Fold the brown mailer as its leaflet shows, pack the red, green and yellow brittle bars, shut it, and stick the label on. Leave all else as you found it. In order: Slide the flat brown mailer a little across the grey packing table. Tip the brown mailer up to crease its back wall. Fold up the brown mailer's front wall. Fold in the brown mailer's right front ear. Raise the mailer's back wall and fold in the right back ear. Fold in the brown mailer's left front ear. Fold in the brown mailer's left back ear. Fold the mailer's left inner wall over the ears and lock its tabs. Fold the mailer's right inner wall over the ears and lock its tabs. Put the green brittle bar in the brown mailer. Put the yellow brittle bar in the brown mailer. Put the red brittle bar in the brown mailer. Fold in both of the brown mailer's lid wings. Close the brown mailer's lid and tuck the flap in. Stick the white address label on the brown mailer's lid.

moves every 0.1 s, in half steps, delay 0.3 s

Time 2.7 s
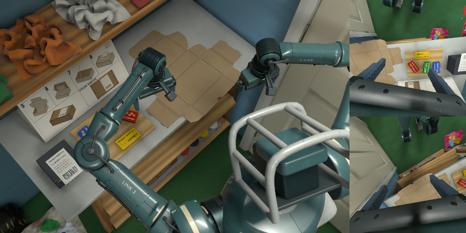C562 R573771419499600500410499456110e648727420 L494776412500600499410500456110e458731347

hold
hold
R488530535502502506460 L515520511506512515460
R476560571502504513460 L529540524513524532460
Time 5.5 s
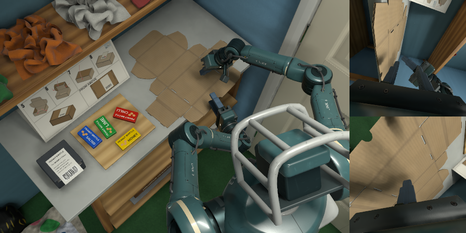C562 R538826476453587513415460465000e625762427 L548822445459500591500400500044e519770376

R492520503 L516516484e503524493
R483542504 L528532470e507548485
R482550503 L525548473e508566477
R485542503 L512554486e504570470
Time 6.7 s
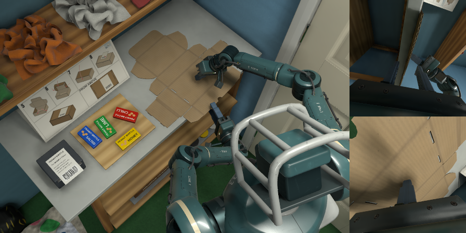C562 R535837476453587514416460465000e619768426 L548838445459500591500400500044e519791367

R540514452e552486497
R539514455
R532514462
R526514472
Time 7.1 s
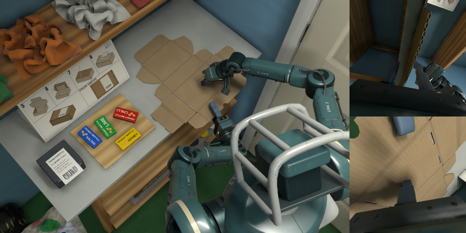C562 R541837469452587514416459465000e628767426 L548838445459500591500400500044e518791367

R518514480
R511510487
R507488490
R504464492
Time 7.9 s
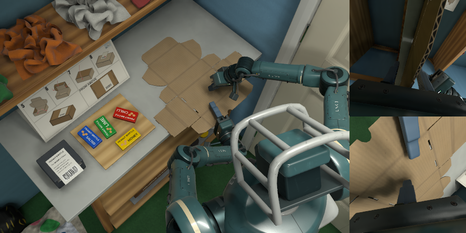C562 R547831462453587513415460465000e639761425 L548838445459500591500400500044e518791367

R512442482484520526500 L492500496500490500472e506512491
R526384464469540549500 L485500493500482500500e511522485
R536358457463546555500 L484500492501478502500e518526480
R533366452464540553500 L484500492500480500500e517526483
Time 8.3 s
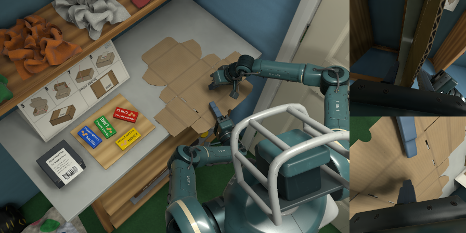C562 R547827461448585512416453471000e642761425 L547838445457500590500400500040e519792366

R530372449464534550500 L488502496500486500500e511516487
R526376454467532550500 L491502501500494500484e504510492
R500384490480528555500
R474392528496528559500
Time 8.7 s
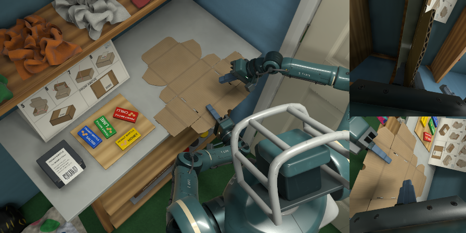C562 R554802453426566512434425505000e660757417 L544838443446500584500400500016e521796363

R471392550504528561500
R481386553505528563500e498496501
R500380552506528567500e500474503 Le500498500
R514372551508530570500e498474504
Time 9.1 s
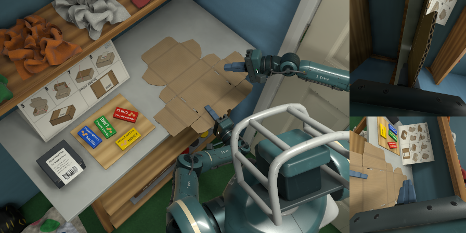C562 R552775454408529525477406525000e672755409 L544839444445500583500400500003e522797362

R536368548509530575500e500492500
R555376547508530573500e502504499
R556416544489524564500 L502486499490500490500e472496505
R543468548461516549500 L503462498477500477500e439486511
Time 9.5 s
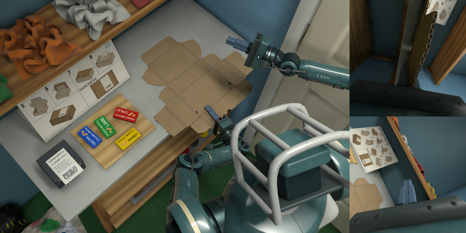C562 R555749465413482545530407520000e672752409 L544839443445500583500400500003e522797362

R529514548440508540500 L503446498468500469500
R524536544434502535500 L503444498467500467500
R520546539433502533500 L507446495467500467500
R519548533436502531500 L507450495467500467500
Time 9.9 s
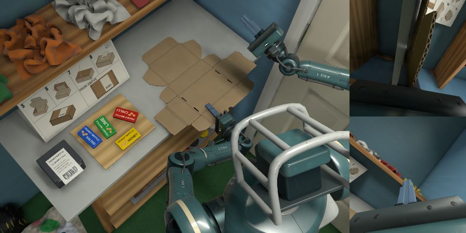C562 R565740475431464563565431532000e671753410 L544832443446520582486402515003e512794364

R514554527436502531500 L508454494466500465500
R515560524433504533500 L508456494465500464500e475468513
R513566518429504535500 L510456493465500464500e482464515
R511566512428506536500 L510458493465500464500
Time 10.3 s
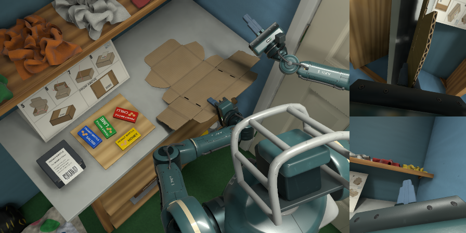C562 R568748481437480575576464554000e672753410 L545823442453547575467412534003e505790366

R510568503428508536500 L512468489465500464500
R505568494428508536500 L514478488465500464500
R502570486428508536500 L514486488463500465500
R499566481429510535500 L514490488463500465500
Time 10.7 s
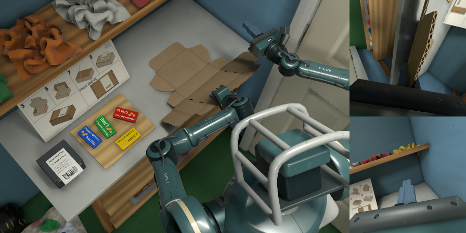C562 R571762485442504581581514557000e672753410 L547813441468573560448434553003e501784369

R497560478433510533500 L510498490466500465500
R495554472438510529500 L507506493466500465500
R493550466438512529500 L502522499465500464500
R490548458431512531500e501490502 L495536506465500464500
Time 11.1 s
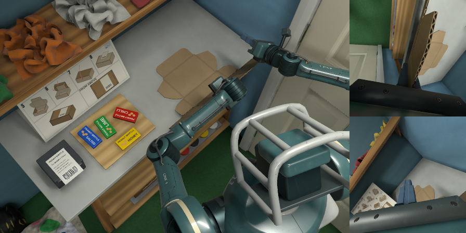C562 R571778481442533574572563529000e672753410 L550810438491593536434467568003e503782370

R487544453430514532500 L484560516466498465500
R485540452431514531500 L472592527464498467500
R485542447431516527500 L475586523472498474500
R491538443429518521500 L485538513
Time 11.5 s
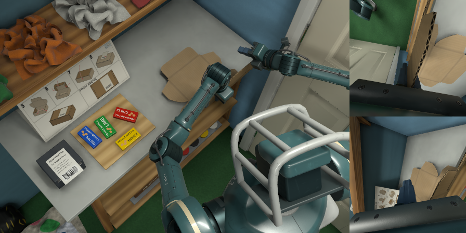C562 R569787472438551559556582487000e672751410 L549815439514598513430500572004e505782370

R509548440430520505500 L496506498507498507500
R532562441435520487500 L508470484522498521500
R548564432440518474500 L517450476532498531500
R556558419438514468500 L520456476534500535500
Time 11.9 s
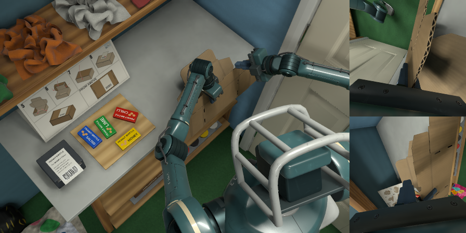C562 R568797460436568537539570441000e672752409 L548824441525597502431516571003e507782371

R560548408436512465500e496490505 L516474481534500535500
R560536398435508463500e496490505 L513482484535498536500
R549520414448504471500e496494505 L512482482534498535500
R527510452471502484500 L513486484534500535500
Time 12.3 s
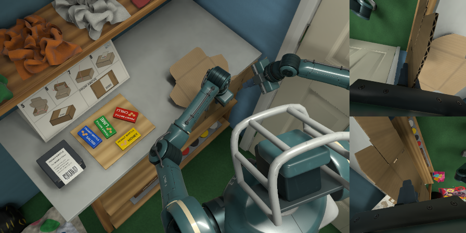C562 R579809444456590507541527413000e672751409 L551815437503597525431484571003e503785368

L507494490531500534500
R500500500 L502506496533500533500
L494518502533500533500e498498501
L489526505533500533500
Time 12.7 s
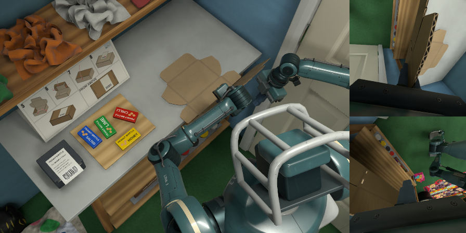C562 R586811432469594486541500409000e672750410 L554812434479585548439450562003e503785368

L486528508534500535500
L486528508536502533500e509518491
L487532509535502532500e515522490
L484544512532500531500
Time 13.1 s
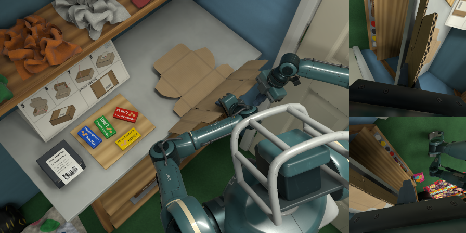C562 R586811432469594486541500409000e672750410 L551817434461563567455424546003e504786368

L482554515533498533500
L480558517533500533500
L483556517533500533500
L480558517536500533500
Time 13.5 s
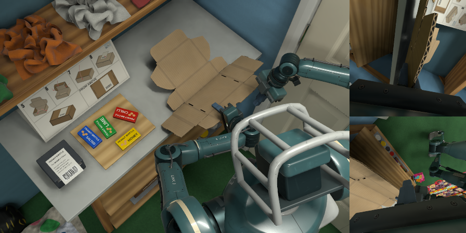C562 R586811432469594486541500409000e671750410 L548826437449534579476406525003e508791366

L486548512528500526500e552544470
L493526505513502515500
hold
L498500501500500500500
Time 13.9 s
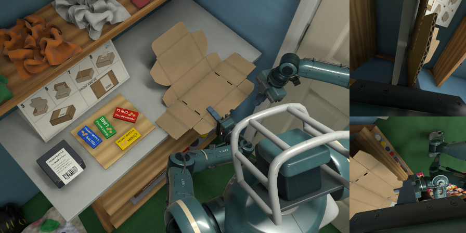C562 R586811432469594486541500409000e671750410 L544837440445502583498400501003e519798361

hold
L500500500
L502500499500500500513
hold
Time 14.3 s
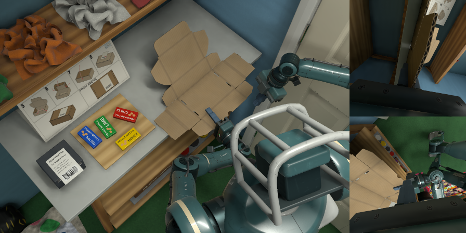C562 R586811432469594486541500409000e671750410 L544838441445500584500400500003e519800361

L500500500
hold
hold
hold
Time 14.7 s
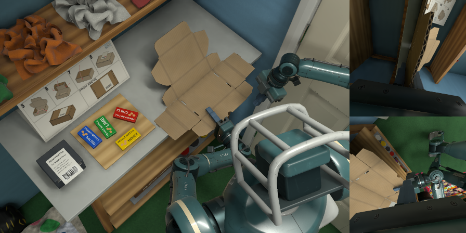C562 R586811432469594486541500409000e672750410 L545838440445500584500400500016e519800361

L507500500500504500500
L525502497500516500500
L539502497500528500500
L544504496500532500500
L535502497500526500484
L519502499
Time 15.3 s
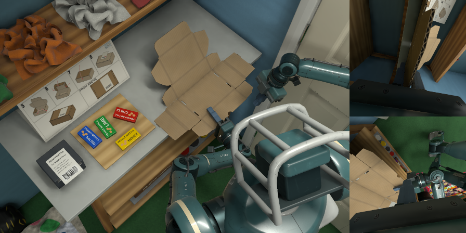C562 R586811432469594486541500409000e672750410 L547838440449500586500400500016e519800361

L506500501500504500500
hold
hold
hold
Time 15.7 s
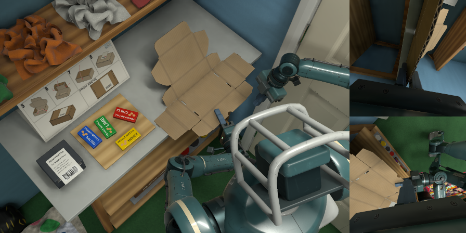C562 R586811432469594486541500409000e672750410 L553839440465500594500400500004e515799361

L500500500494500495500
L500496500482500481500
L500494503471500469500
L500492503466500465500
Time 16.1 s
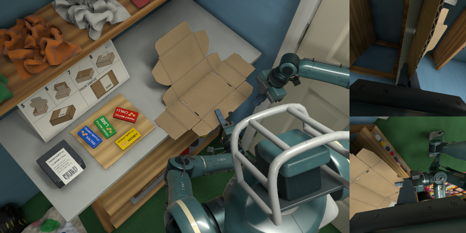C562 R586811432469594486541500409000e672750410 L554839440465500594500400500003e515799361

L500492503466500465500
L500492503466500465500
L500494503466500465500
L498496504465500464500
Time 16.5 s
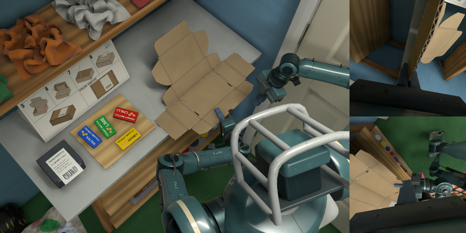C562 R586811432469594486541500409000e672750410 L554837440468530590476406524003e506796362

L498496504466500465500
L498496504466500465500
L498496504465500464500
L498498504465500464500
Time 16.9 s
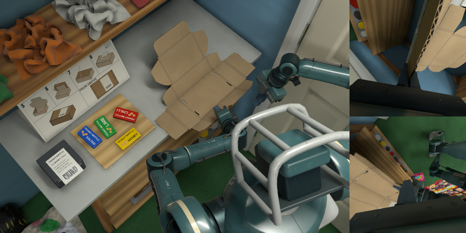C562 R586811432469594486541500409000e672750410 L553836441479558579455423544003e499794362

L502498499467502464500
L512498489467502464500e486490500
L521498481465502464500
L524498475465500464500
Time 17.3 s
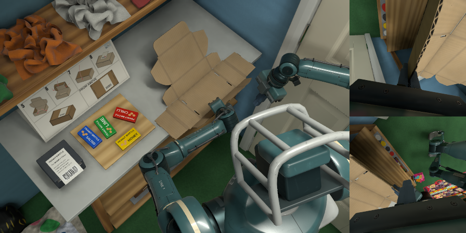C562 R586811432469594486541500409000e672750410 L553835441496578562439449560003e495792362

L523502474466500465500
L523502474466500465500
L520500473472502471500
L511500468483502483500
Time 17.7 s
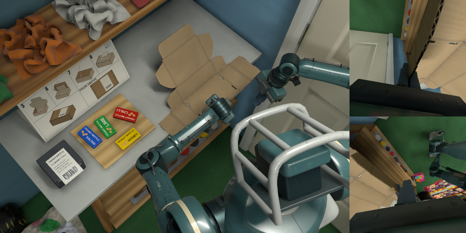C562 R586811432469594486541500409000e672750410 L557834437518589542431481570003e494791362

L491502460
L465502451
L446502445
L440502442
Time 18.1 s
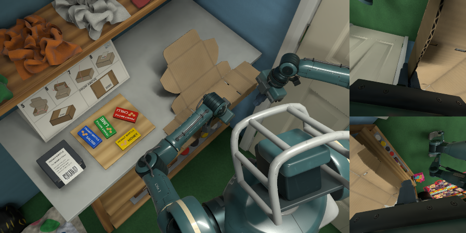C562 R586811432469594486541500409000e671750410 L560834431530591529430500572003e493793361

R491510494500496500500 L440502442
R472532485500490500500 L441502441
R458550478499486498500 L442502443
R454558476499486498500 L444502444
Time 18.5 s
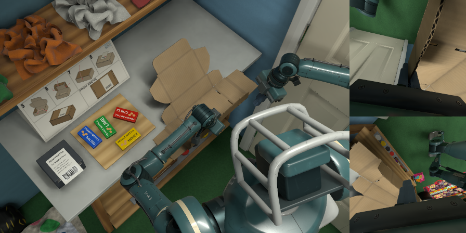C562 R586811432469594486542501409000e671750410 L549834420530591530430499572003e482796352

R454558476500484500500 L447502449
R453556475501484502500 L454502456
R462544481500488500500 L468502469
R480524489500494500500 L484500484
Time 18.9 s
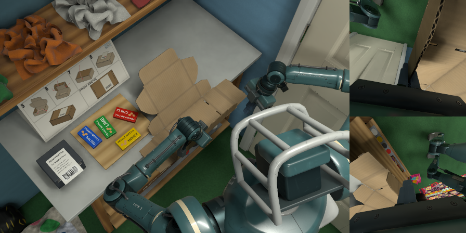C562 R577821428471594483550500414000e665753415 L537834407530591530430499572003e470797340

hold
hold
hold
hold
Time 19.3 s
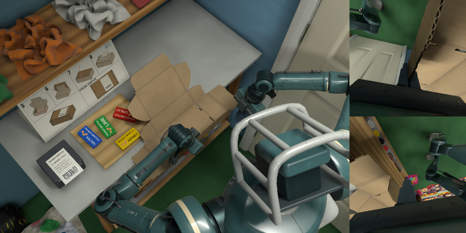C562 R571829424472594481557500418000e657757419 L531834402530591529430500572003e464796332

R480510517
R461520535e456506521
R451520545e444506525 Le496496501
R452512546
R448504537
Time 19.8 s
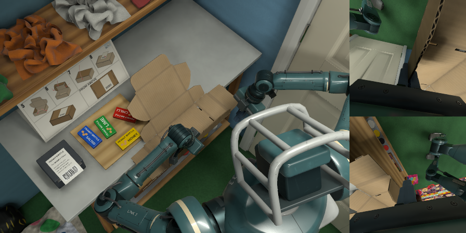C562 R570830426472594481556500417000e656758420 L531834402530591530430500571003e464796332

R442502526
R437500508
R436500489
R444500469
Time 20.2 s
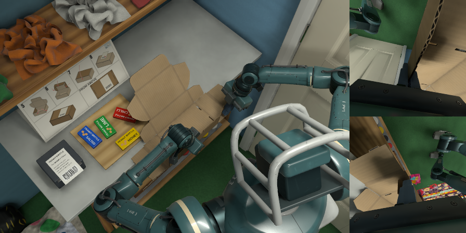C562 R558833435472594480557500418000e641760425 L531834402529591530429499571003e463795332

R455500454e467494506
R473500448
R487500450
R495500469
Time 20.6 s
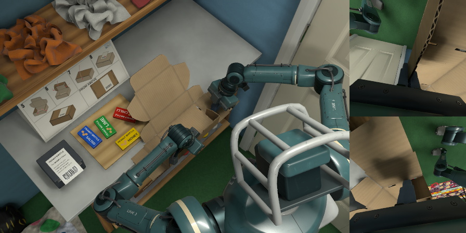C562 R545833431472594480557500418000e631760427 L531834402530591530430500571003e463795332

R501500494
R510500532
R522500565498500501500
R534498583494496509500
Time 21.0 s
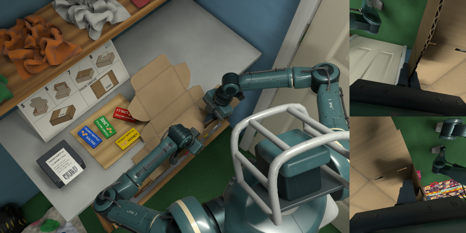C562 R543833423472594481556500417000e630760427 L531834402530591530430500571003e463795332

R540498584488492518500
R534498586483494524500
R521498588481500528500
R501502585482516530500
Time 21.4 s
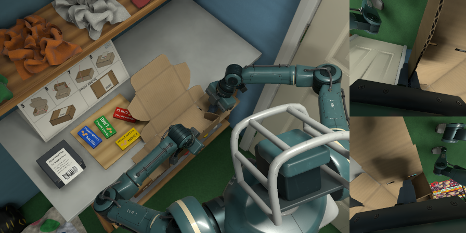C562 R546832434470593479557500418000e633761426 L531834402530591530430500571003e463795332

R484504582485532528500e480530497
R470508575489534522500e464526498
R459508570493528517500e444522500
R446510558495516511500
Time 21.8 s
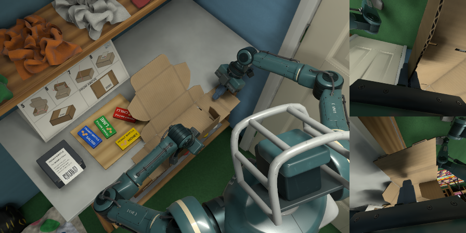C562 R551832452452581468556500417000e635769425 L531834402530591530430500571003e463795332

R437508542
R436506511499494506500
R448504483497488510500
R482504464496490508500
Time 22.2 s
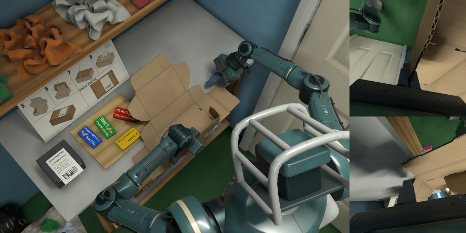C562 R543834467436572473539500408000e623773425 L531834402530591530430500571003e463795332

R514500458500496500500
R535492456505500489500
R539490448508502480500e596466511
R527482449510516476500
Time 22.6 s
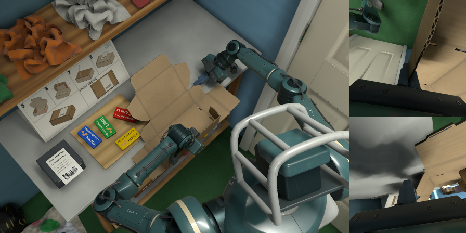C562 R533834464434567467544500410000e615776424 L531834402530591529430500572003e463795332

R517480448510534476500
R503478449507546475500
R490480451504550478500
R475486454500552486500
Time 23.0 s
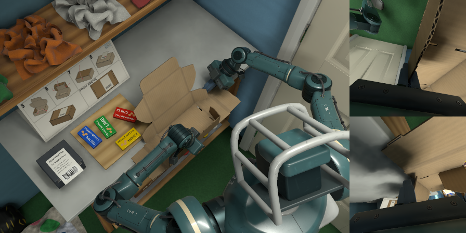C562 R540832454442578477537500407000e633767425 L531834402530591529430500572003e463795332

R467492457499554491500e477454509
R459498466498556494500
R450504474497556495500
R445512485498552497500
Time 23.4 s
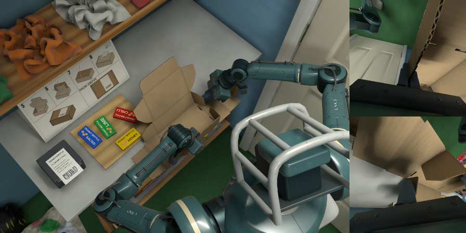C562 R538829446449586498506501400000e635758426 L531834402530591530430500572003e463795332

R450516496499542498500
R468514500497526500500
R488504501
R517480500
